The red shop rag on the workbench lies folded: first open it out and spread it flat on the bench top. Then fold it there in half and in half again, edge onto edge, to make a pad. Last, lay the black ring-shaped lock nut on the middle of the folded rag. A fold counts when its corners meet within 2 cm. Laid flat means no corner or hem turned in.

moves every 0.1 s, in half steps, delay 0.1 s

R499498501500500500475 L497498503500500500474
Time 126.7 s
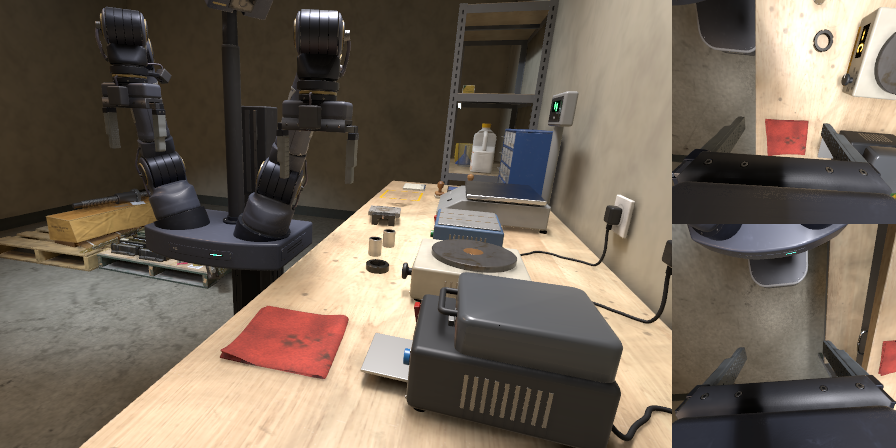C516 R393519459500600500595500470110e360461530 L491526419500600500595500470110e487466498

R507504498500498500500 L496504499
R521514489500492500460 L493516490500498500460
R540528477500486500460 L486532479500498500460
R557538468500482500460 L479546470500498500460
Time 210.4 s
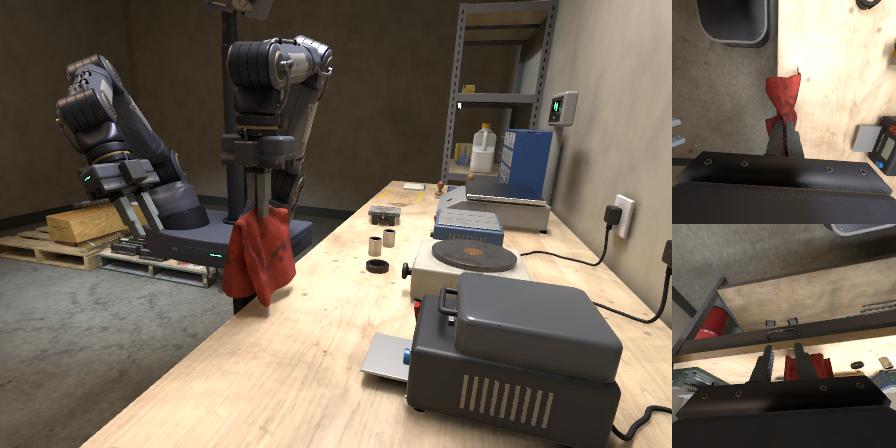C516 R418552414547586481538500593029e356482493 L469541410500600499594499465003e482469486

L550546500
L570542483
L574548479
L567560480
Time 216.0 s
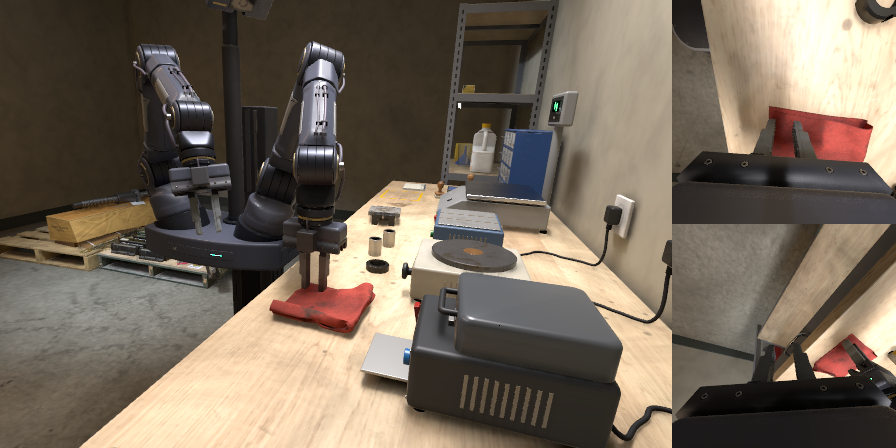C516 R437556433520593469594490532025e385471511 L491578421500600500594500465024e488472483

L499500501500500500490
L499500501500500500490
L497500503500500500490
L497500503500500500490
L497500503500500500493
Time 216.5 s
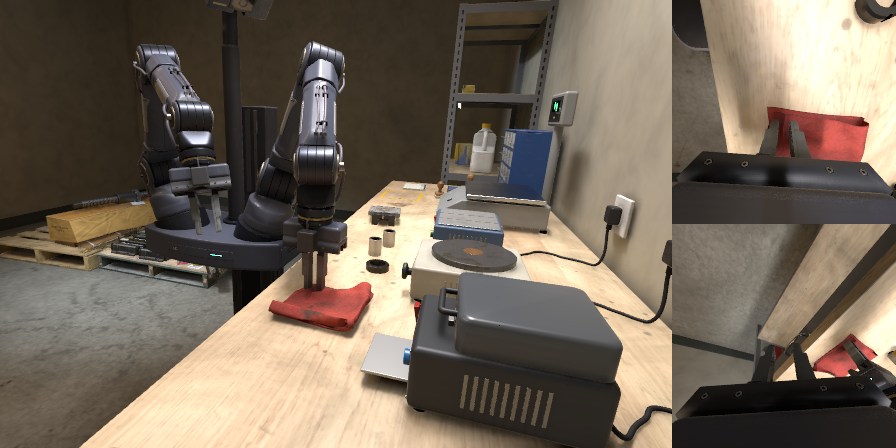C516 R438556433520593469594490532025e385471511 L491578420500600500594499465010e488472483

L497500503500500500495
hold
hold
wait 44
L497484500501502501500
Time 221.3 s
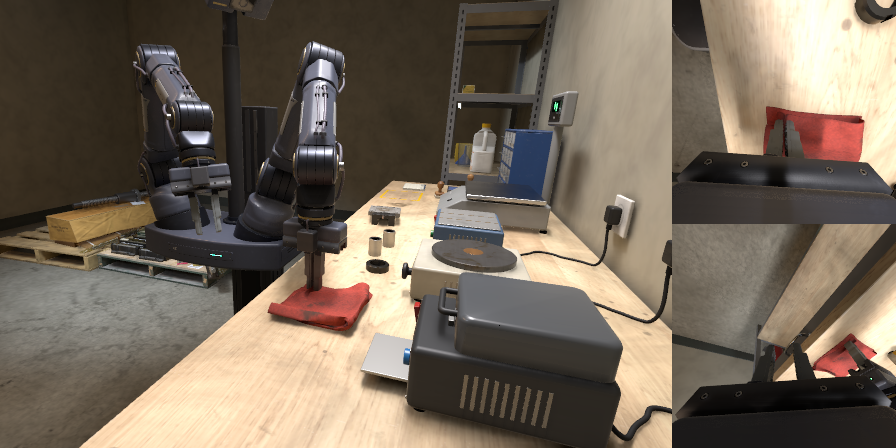C516 R437556433520593469594490532025e385471511 L491578421501600499594499465003e488472484

L500466497501506501500
L504456487500514500500
L508458480500522500500
L511466480500522500500
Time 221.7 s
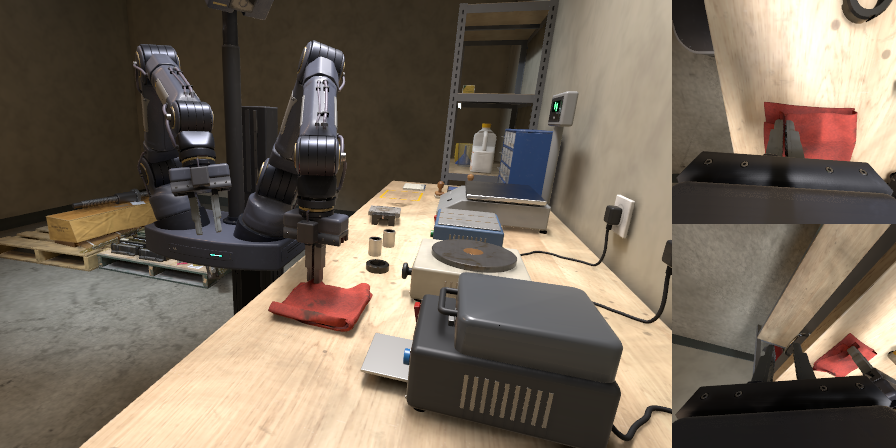C516 R437556433520593469594490532025e385471511 L491572418500600500591500458003e489472485

L507476487500516500500
L503486494
hold
hold
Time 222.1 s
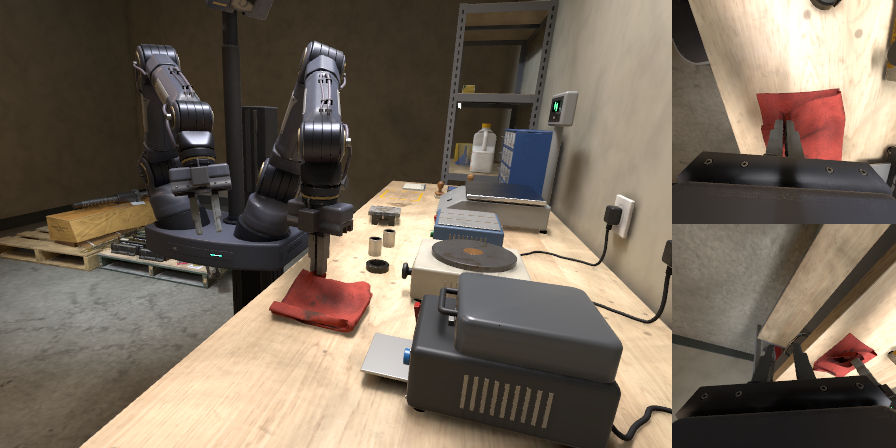C516 R437556433520593469594490532025e385471511 L493568416500600500586500449003e489472485

hold
L488504510499496499500
L474508519499490499500
L464512527500486500500
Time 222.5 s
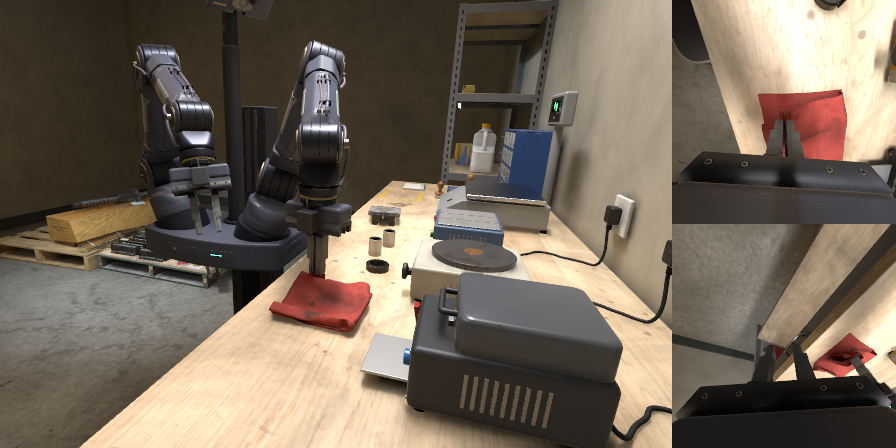C516 R438556433520593469594490532025e385471511 L491569417501600500588499452003e488471486

L461514530500484500500
L463516528500484500500
L466518525500486500500
L472520518500490500500
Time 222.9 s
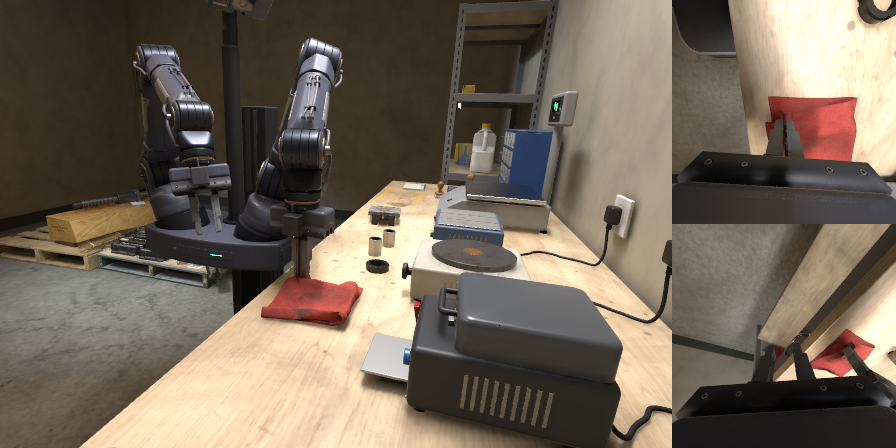C516 R437556433520593469594490532025e385471511 L484572422500600500592500462003e487470487

L479520514
L485520510
L488518510500500500523
L493510507
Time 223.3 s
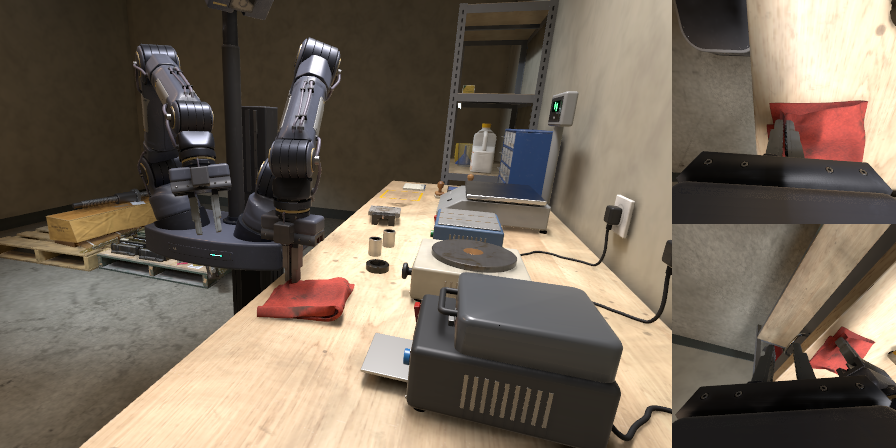C516 R437556433520593469594490532025e385471511 L479577425500600500594500465003e486470486

hold
hold
hold
hold
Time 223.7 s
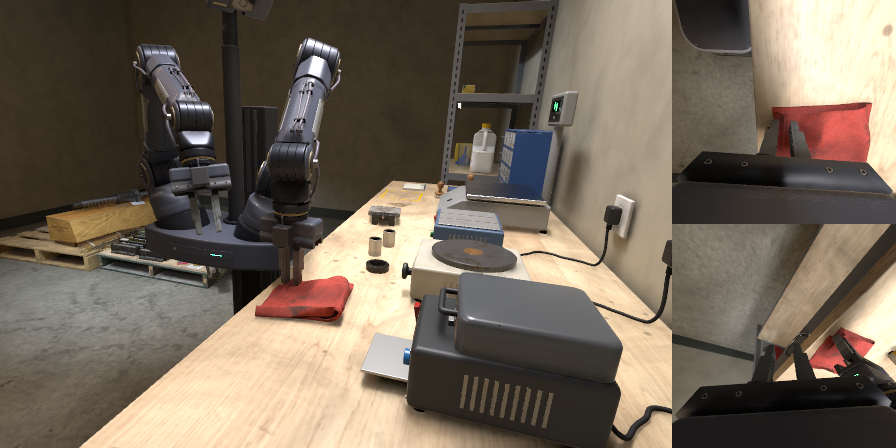C516 R437556433520593469594490532025e385471511 L479578425500600500594500465022e486470486

hold
L499488501
L499476501
L499464501
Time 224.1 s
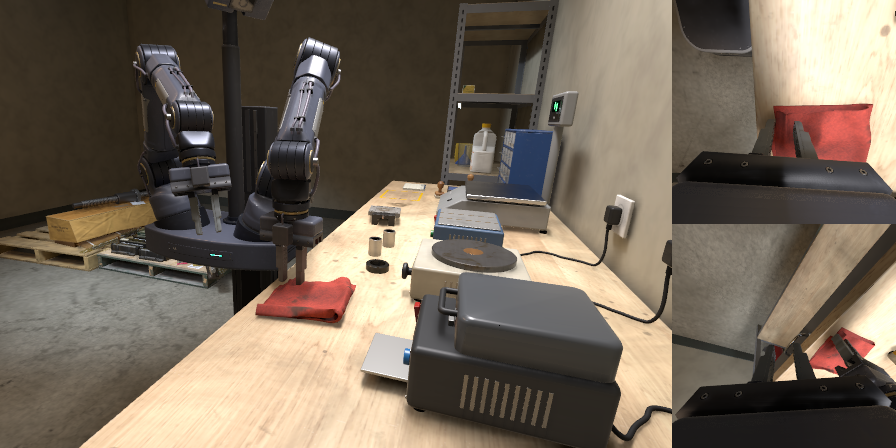C516 R437556433520593469594490532025e385471511 L479575425501600500594500465026e486470487

L497460500
L497464500
L497472500
L497484500
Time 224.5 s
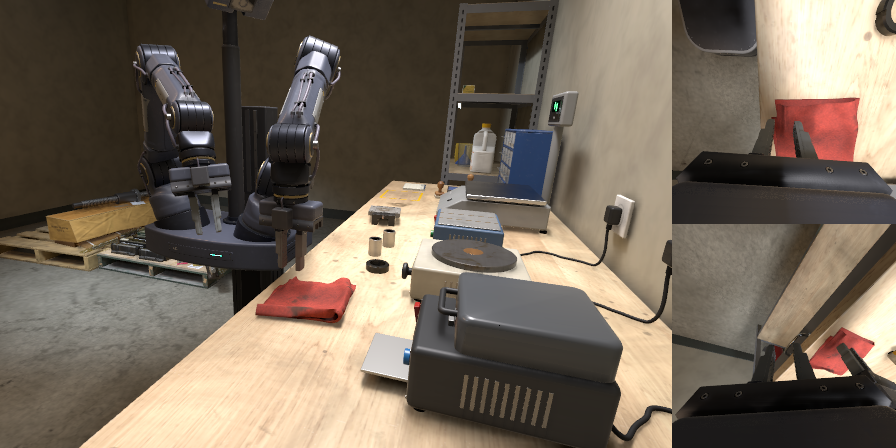C516 R437556433520593469594490532025e385471511 L479569424500600500594500465026e486468490

hold
hold
hold
L502512510500494500497
L503528517500490500495
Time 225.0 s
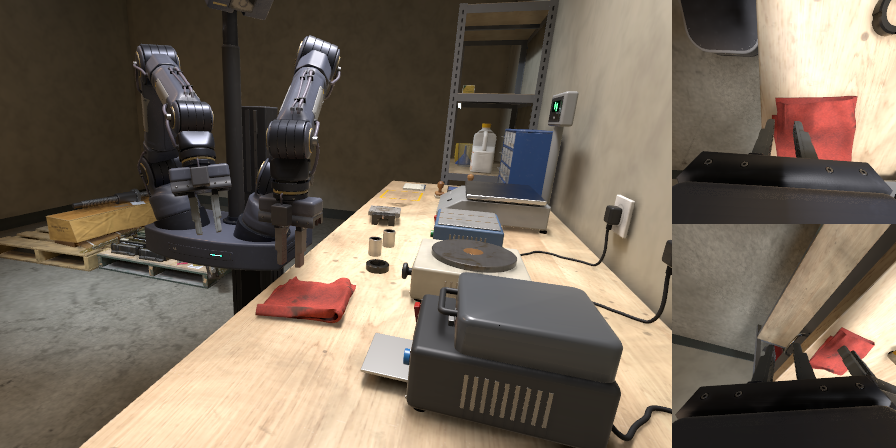C516 R437556433520593469594490532025e385471511 L479568424500600500594500465026e486468491

L505536518500490500500
L503536514499492501500
L503532508
L500524506
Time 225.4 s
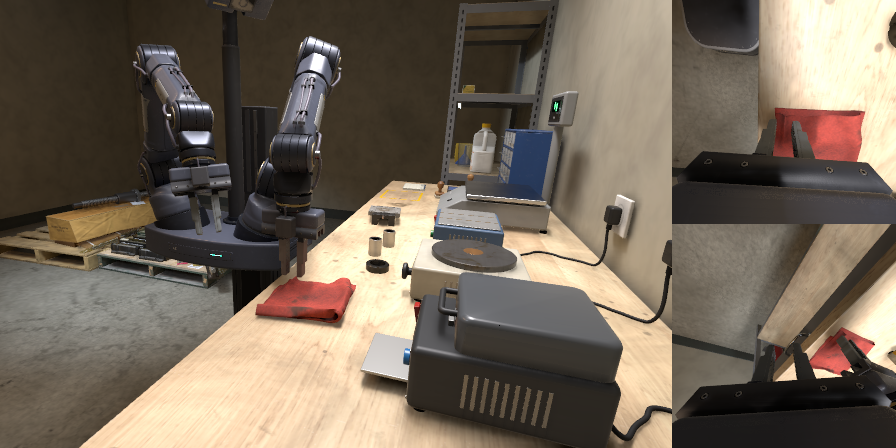C516 R437556433520593469594490532025e385471511 L480576427500600500596500472021e486469488

L500512503
L499502501
hold
L497500503501500499490
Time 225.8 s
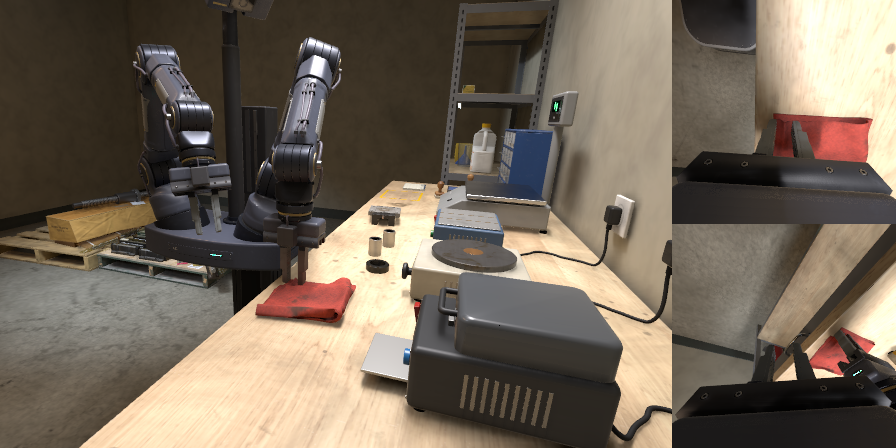C516 R437556433520593469594490532025e385471511 L480578427500600500596500472021e486470488

L497500503501500499490
L499500501500500500490
hold
hold
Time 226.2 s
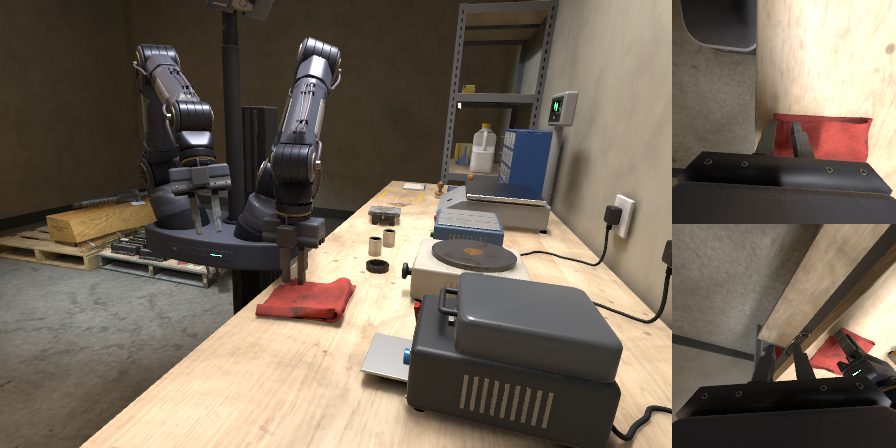C516 R437556433520593469594490532025e385471511 L480578427500600500596500472011e486470487

L497500503500500500494
L497500503500500500494
L499500504500500500494
hold
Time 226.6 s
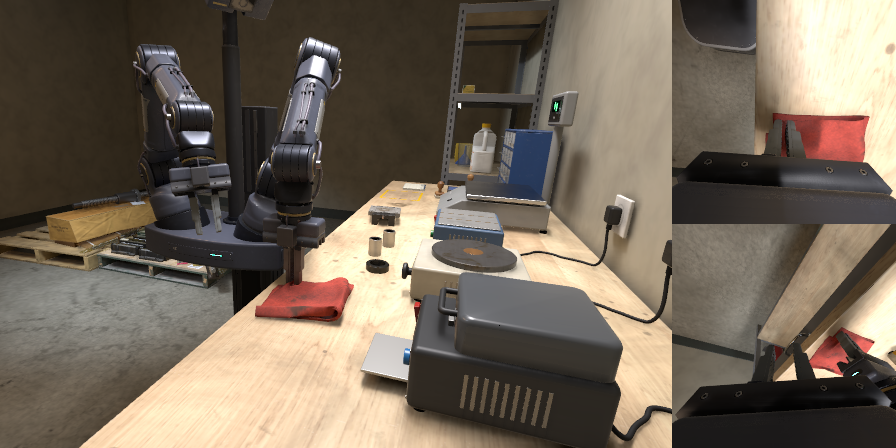C516 R437556433520593469594490532025e385471511 L480578427500600500596500472003e486470487

hold
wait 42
L500482500500504500500
L501464496500506500500
L505458488500514500500
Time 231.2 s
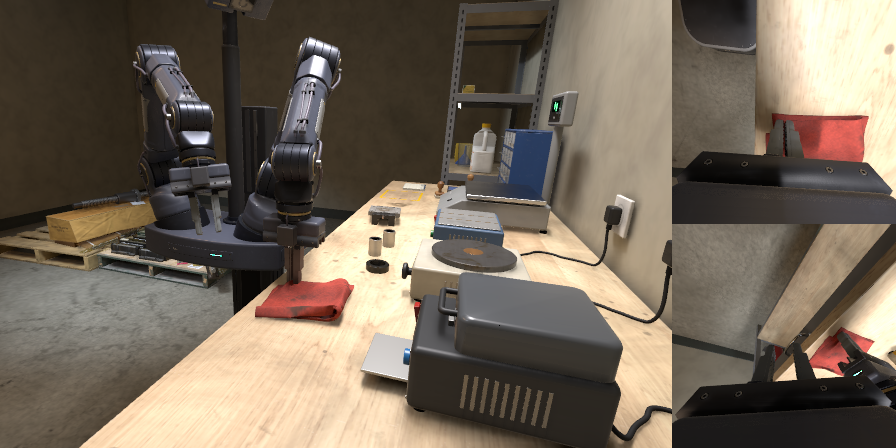C516 R438556433520593469594490532025e385471511 L481576427500600500595500470003e486469489

L509458481500522500500
L511466483500522500500
L507476487500516500500
L503486494500508500500
